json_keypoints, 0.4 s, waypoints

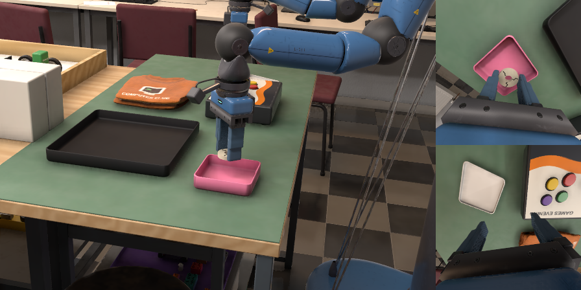R 515 -291 126, 0 0 -100, 0 100 0, 94. L 515 355 70, 0 -1 -100, 48 -87 0, 41. Base. Camera 501 1420 528, 3 -92 -39, -100 -5 5
{"right": {"points": [514.4, -291.5, 246.4, 514.6, -347.9, 126.1, 514.6, -233.9, 126.6]}, "left": {"points": [514.6, 355.2, 190.1, 529.3, 328.0, 70.3, 499.9, 381.1, 70.0]}, "base": [0.0, 0.0, 0.000]}

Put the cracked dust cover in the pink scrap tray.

{"right": {"points": [514.4, -292.0, 246.1, 514.6, -348.5, 125.9, 514.6, -234.5, 126.4]}, "left": {"points": [515.6, 366.5, 188.2, 528.6, 344.4, 68.3, 502.8, 388.0, 68.2]}, "base": [0.0, -0.2, 0.000]}
